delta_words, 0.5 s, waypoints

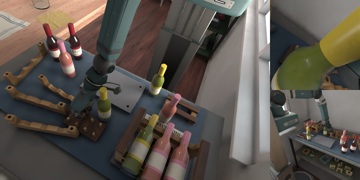R -130 579 278, -2 100 -2, -71 -3 -70, 7, tips 15 31 125, 16 62 126, 6 44 74. Base. Camera 1427, 11 81 58, 99 -13 0

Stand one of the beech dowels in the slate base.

R right 0 tipaway 0 close 7t500508500i501491500m500500500 B500500500
